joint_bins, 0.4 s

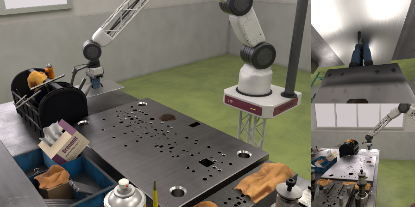R joints 24 29 19 86 0 47 -25, 871 -387 72, 0 0 -100, 0 -100 0, 7. Camera 1603 1053 632, -57 -72 -39, -78 62 -2

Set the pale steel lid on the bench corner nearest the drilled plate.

129 135 132 126 128 119 127 0
